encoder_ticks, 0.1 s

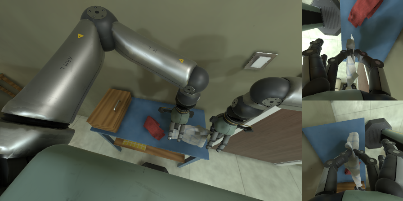R joints 118 53 -122 135 -72 6 -7, 384 -243 225, 0 0 -100, -100 7 0, 0, tips 0 -10 146, 23 77 145, 0 6 148, -23 78 145. L joints 110 2 -105 112 -70 13 20, 383 -54 234, 0 0 -100, 100 0 0, 0, tips 0 13 144, 23 -78 145, 0 -4 146, -23 -78 145. Torso joints 788. Base. Camera 128 16 728, 60 14 -78, 23 -97 0
3393,2647,665,3590,1228,2111,1969,0,0,-10,146,23,77,145,0,6,148,-23,78,145,3294,2072,855,3320,1254,2195,2271,0,0,13,144,23,-78,145,0,-4,146,-23,-78,145,788,0,0,2048

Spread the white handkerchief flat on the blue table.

3375,2650,659,3583,1235,2092,1993,0,0,17,130,23,77,145,0,-35,120,-23,77,145,3293,2073,853,3317,1255,2195,2268,0,0,-11,131,23,-78,145,0,30,121,-23,-78,145,788,0,0,2048
